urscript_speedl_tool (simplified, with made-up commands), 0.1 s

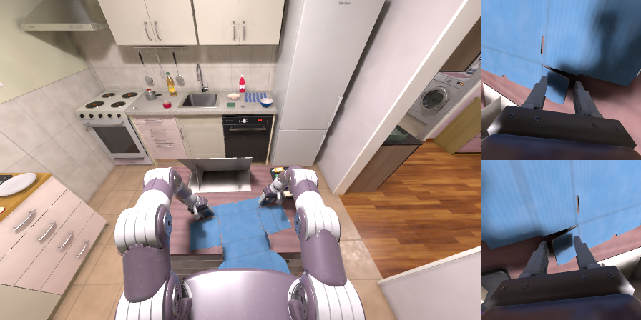R 144 846 525, -39 92 -5, -90 -39 -20, 50. L -187 845 454, 36 93 7, -91 37 -19, 50. Base. Camera 1751, 0 69 72, 100 0 0

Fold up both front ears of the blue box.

right: speedl(in_tool([0.000, 0.000, 0.000, 0.00, 0.00, 0.00]), a=5)
right: rq_move(119)
left: speedl(in_tool([0.000, 0.000, 0.000, 0.00, 0.00, 0.00]), a=5)
left: rq_move(118)
set_base([0.000, 0.000, 0.00])
